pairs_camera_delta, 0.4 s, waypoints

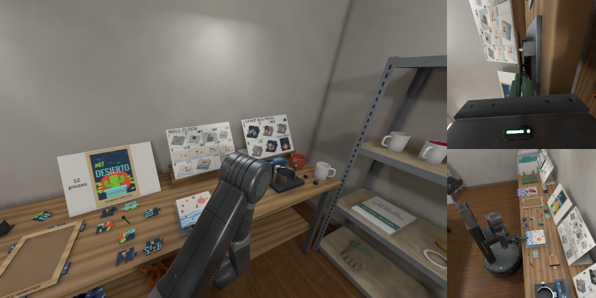R -95 323 704, -40 -40 82, 0 90 44, 2. Base. Camera 633, 0 -90 -44

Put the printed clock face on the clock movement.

position x=+1 y=+6 z=+3 rotation rx=+0.1 ry=+0.0 rz=+0.1 grip=-2
